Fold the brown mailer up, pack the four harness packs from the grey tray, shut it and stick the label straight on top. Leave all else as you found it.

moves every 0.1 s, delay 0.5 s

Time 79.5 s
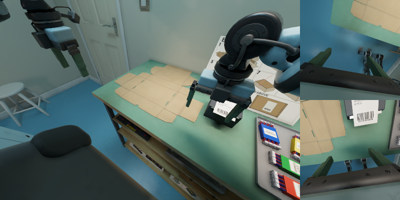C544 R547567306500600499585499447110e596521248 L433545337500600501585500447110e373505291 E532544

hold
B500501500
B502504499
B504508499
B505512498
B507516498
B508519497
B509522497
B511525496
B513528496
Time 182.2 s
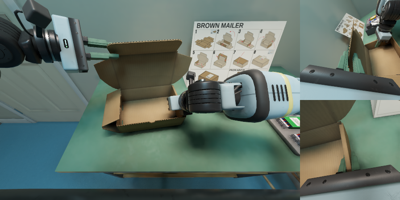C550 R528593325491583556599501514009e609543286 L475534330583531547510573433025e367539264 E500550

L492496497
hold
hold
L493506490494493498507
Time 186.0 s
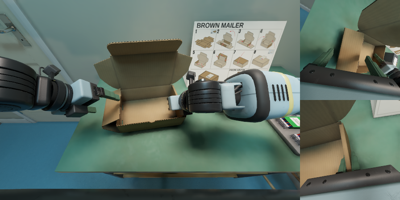C550 R528593324491583556599501514009e609543286 L461571309536581547588454513098e367535264 E500550

L518514515503499500492
L521502509501499503500
L523494506500500506490e527488528
L517496503501500512500
L509502502501499517491
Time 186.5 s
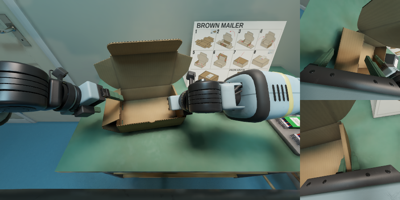C550 R528593324492583555599501514009e609543286 L465577314536580549587453513092e372539270 E500550

L501505501499499520500
L496505499499500521490
L494508499499500520500
L494512499499500516479e523491511
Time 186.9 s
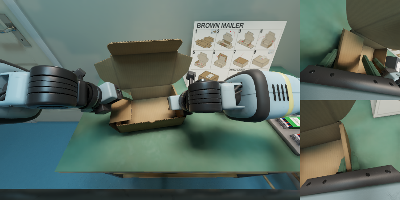C550 R528593324492583556599501514009e609543286 L473577317532580550589457513074e380537278 E500550

L493518499502500510500
L493522499505500504468
L493518498505500501500
L494509499504501499490
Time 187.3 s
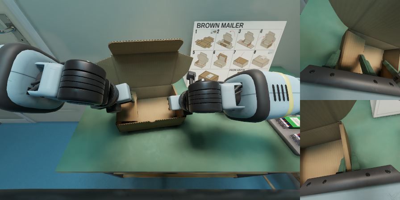C550 R528593324492583556599501514009e609543286 L474579317507586551598484514057e393531288 E500550

L498505499502501499493
L499503500
hold
L501501500500500500495
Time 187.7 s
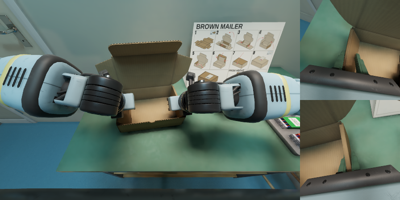C550 R528594325492583556599500514009e609544287 L471586317492584554599501514025e399531292 E500550

L501501500500500500495
hold
L502501500
hold
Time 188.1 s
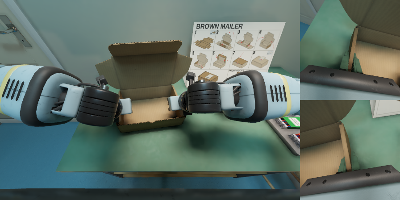C550 R528594325492583556599500514009e609543286 L469588317492582557599500514010e397533291 E500550

hold
L502506500500500499505
L502511500
L502516500499500499505
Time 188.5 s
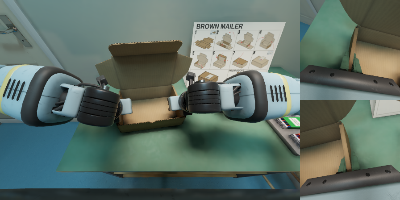C550 R528594325492583556599500514009e609543286 L469588317492582557599500514009e398533291 E500550

L502519500
L502519501
L502518501499500500505
L502517501
